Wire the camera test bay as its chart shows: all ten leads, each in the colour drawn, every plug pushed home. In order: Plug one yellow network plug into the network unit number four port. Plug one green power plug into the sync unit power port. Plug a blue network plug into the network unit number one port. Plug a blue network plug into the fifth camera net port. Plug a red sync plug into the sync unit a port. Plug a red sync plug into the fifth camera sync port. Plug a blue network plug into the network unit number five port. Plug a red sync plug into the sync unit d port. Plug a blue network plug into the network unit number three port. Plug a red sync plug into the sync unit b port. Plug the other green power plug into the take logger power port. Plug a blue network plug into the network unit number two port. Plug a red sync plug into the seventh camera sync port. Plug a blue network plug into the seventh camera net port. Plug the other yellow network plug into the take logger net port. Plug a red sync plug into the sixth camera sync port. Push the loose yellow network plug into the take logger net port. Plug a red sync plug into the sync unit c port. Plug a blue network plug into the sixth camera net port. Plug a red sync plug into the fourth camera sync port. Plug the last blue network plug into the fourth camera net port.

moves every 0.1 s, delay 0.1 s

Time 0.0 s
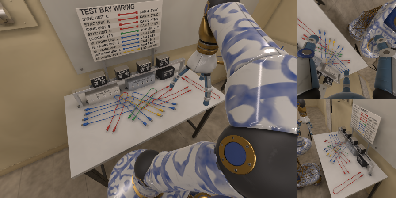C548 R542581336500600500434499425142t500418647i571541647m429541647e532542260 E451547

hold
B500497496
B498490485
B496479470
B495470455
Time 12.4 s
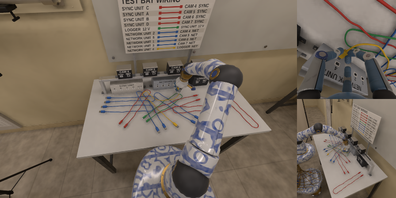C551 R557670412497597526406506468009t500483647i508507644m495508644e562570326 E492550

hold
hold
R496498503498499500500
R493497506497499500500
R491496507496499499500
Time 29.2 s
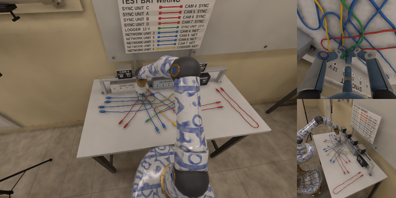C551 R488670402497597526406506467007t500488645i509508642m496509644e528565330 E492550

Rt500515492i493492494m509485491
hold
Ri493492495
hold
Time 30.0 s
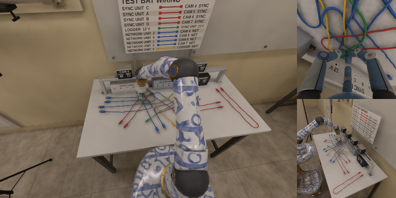C551 R487671403497596526406506467007t500487646i509508642m496509644e528566331 E492550

R497498505501503500500
R494496509502505501500
R492495511503506501500
R493495511503506500500
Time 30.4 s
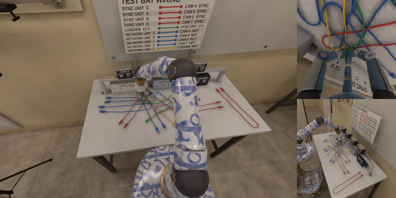C551 R486670406498596528404506473007t500487646i509508642m496509644e525567331 E492550

R495497509502504500500
R497499507
R498501506
R498502506
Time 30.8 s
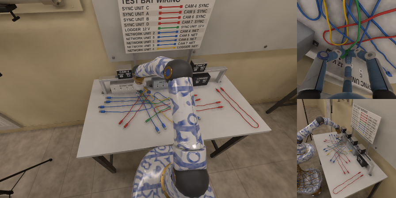C551 R484669409499595530403506476007t500487646i509508642m496509644e523568332 E492550

R497502505
R498501505501500500500
R498499504503497500500
R499497503505495500500
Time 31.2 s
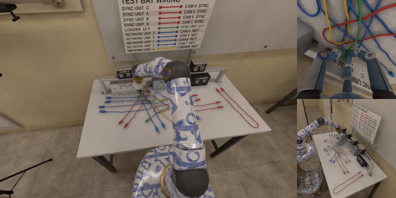C551 R483670411499595531403507475007t500487646i509508642m496508644e523570333 E492550

Rt500518490i490490493m511484489
R499497502502498501500t500520489i488489491m513483487
Rt500521488i487488490m514482486
hold
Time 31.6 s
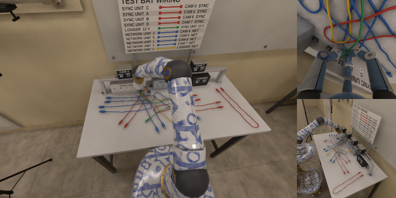C551 R483669412497594534404507472006t500487646i509508642m496508644e523569333 E492550

Rt500524485i483487487m517480482
R498499504t500527482i480485483m521478477
R498498506t500528481i479484482m522478476
R497498507
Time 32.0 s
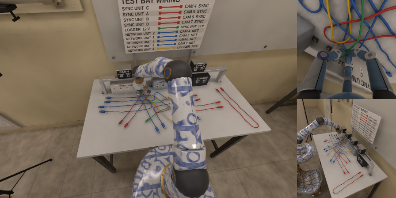C551 R483670412497594534404507472006t500488646i509508642m497508644e523569333 E492550

R497498508t500527482i478484481
R497498509
R497498510i477485482m523480476
R497499509
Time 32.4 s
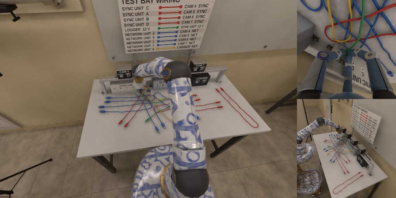C551 R483669414497594534404507472006t500488645i510508642m499508643e523570334 E492550

R497500508
R497500508
hold
hold
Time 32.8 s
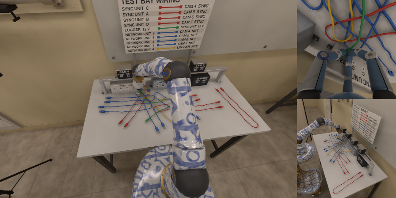C551 R483669414497594534404507472006t500489645i511508642m500509643e523571335 E492550

hold
R499500502
R500500498
R500500497
hold
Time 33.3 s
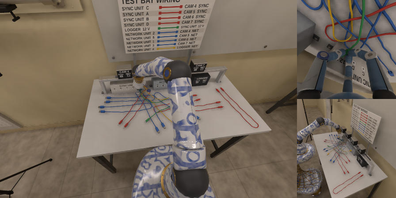C551 R483669413497594534404507472006t500489645i509508642m499509643e523569333 E492550

hold
Rt500520488i483488487m518485482
Rt500507497i494496496m507494495
R500500499t500499500i501500500m499500500
Rt500499500i501501500m499501500
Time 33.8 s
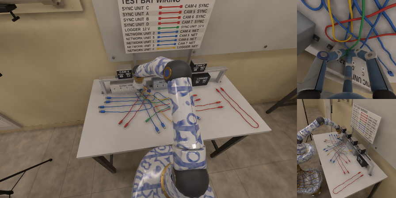C551 R483669413497594535404507472007t500488645i510508642m498509644e523569333 E492550

R500500500t500499499i502501500m499501499
R500500500t500499499i502501500m499501499
Rt500496500i505502501m495502500
Rt500494501i506502503m489503502
